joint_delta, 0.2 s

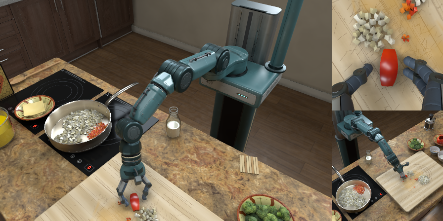R joints 6 -4 72 47 28 45 11, 726 38 47, 33 32 -89, 84 -53 12, 45, tips 0 -29 122, 10 30 123, -10 30 123. Torso joints 794. Camera 1023 397 816, -59 -46 -66, -61 79 0

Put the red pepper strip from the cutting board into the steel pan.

R497501518485503494500495t500502500i500498500m500498500
